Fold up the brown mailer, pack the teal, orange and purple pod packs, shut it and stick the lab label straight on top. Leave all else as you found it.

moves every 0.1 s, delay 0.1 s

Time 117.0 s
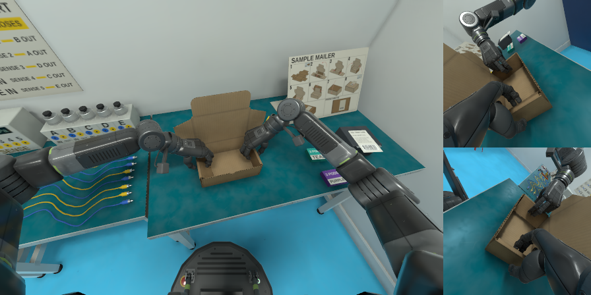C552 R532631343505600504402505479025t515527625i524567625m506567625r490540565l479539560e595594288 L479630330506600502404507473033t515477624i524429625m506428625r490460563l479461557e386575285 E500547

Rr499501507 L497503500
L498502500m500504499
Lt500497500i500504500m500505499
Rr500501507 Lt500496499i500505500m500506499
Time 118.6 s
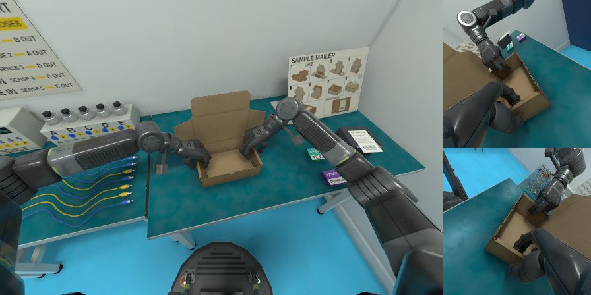C552 R531631343506600503402506479025t515527625i524567625m506567625r490540565l479539560e595594288 L479631329506600502404506473014t515466623i523437625m506436626r490459561l478460555e386575284 E500547

hold
Lt502482493i499513496m500514494r500499499
Lt503481493i498513496m500515494l501500499
Lt503480492i498514496
Lt502479491i498514495m499516493r500500499
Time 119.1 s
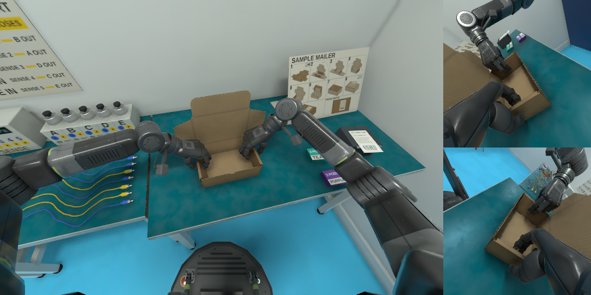C552 R531632343506600503402507479025t515527625i524567625m506567625r490540563l479539560e595594288 L479631329506600502404506473014t516466623i524437626m507437626r490458560l479460554e386575284 E500547

Rr499500507 L498500499501500496500t502478491i498515495
L497500498502500491500t503477490r500500499
L496501498504500486500t503476489i497516494m499517492l500499499
Rr500500508 L497500498504500485500
L497500499504500485500t503476489i497518493m498519491
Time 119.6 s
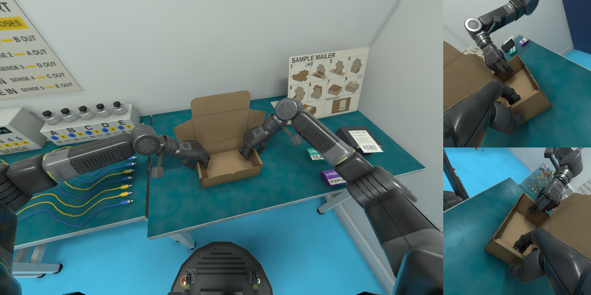C552 R531632343506600504403507479025t515527625i524567625m506567625r489540563l479539560e595594288 L479631329519598506406520473013t516465622i524437626m507436626r490458559l479459553e382578278 E500547

Rr500500509 L497500499505500485500
Rr500500509 L498500499505500484500t503475489i497519492m498520490r500499499
L498500500505499484500
Rr500501509 L499500500503499488500t504475488i497517493m499518490l500500499
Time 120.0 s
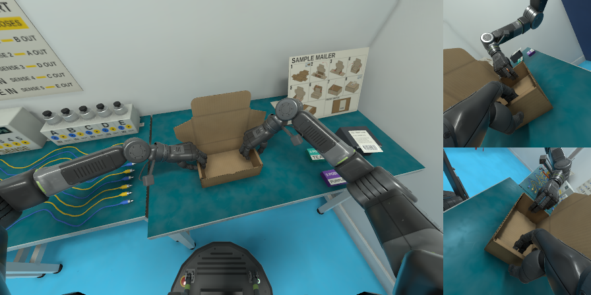C552 R531631343506600504402507479025t515527625i524567625m506567625r490540564l479539560e595594289 L478631329538592511411539475007t516463621i523441625m506440625r490458559l479459553e380583271 E500547

Rr500501510 Lt504473487i498515494m499516492r500500499
R504512497 L501499501501500498500t504472487i498516494r500500499
Rr500501510 Lt505472486i497517493m501518490
Lt504471485
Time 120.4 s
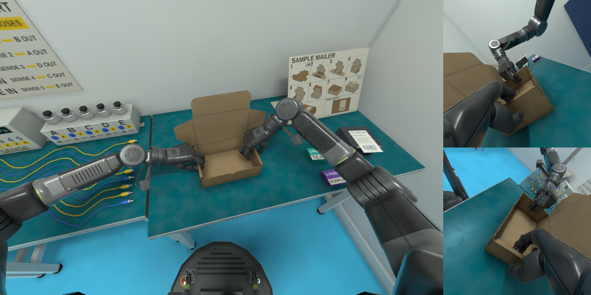C552 R532631343506600504402507479025t515527625i524567625m506567625r490539565l479539560e595594289 L478631329545588513415547476004t516461621i524442624m505442625r490457557l478459552e379586268 E500547

Lt504470484i496518492m501519489r500500499l500500499
Lt506469483m505519488
L502499503500499501500
L503499503498499506500
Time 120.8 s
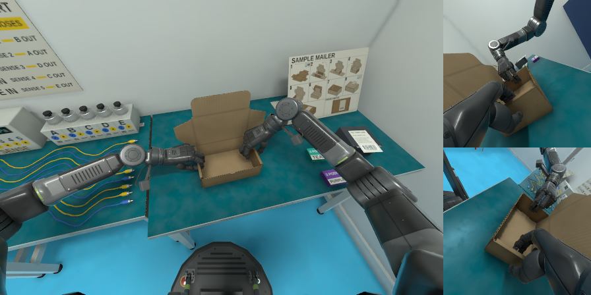C552 R532631343506600504402507479025t515527625i524567625m506567625r490539565l479539560e595594289 L478631329545589513415546476003t514461621i520442624m504442625r490458557l478459551e379585269 E500547

L504499502496500511500
L505500502495500514500e504479522
L505501502495500515500e507480523
Rr500502509 L504501502495500515500
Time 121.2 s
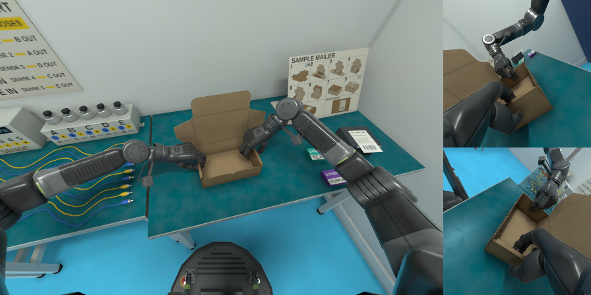C552 R532631343506600504402507479025t515527625i524567625m506567625r490539565l479539560e595594289 L478631329531595509409532474003t515461621i519443624m504443625r490458556l478459551e381578276 E500547

L504502502495500516500t504469483i501518492m500519489r499499500l500499500
L504503502495499516500
L504503501495499515500
Rr499502509 L503503500497499510500t502467482i497516492m498517490
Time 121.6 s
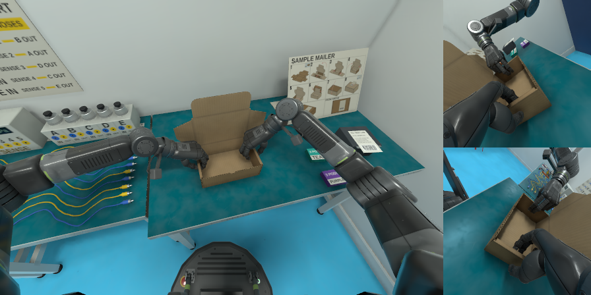C552 R532631343506600504402507479025t515527625i524567625m506567625r491539565l479539560e595594289 L479631330512599504405512473003t517462622i524444624m508444624r490457556l478458551e385574284 E500547

hold
R504513497496500498500
hold
Lt503467483i497514494m502516491
